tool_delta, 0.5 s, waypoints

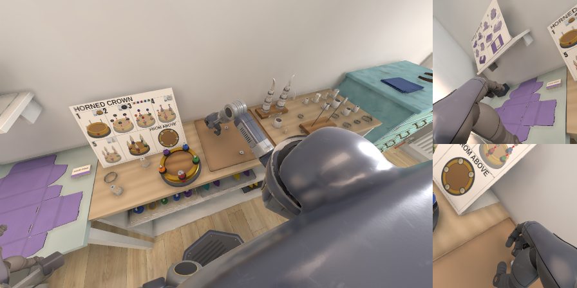R -20 561 532, -3 100 3, -67 -4 74, 18, tips 17 24 107, 17 69 108, 7 44 75, -10 40 66, -21 39 59. L -484 432 21, -46 83 33, 67 56 -49, 96, tips 15 12 123, 21 -106 124, 4 -106 125, -13 -107 122, -28 -104 102. Base. Head -37 52. Camera 634, 0 78 62, 100 0 0

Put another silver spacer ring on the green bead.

R428527537499499511499t500500500i500500500m500500500r500500500l500499499 L500500500 B500500500
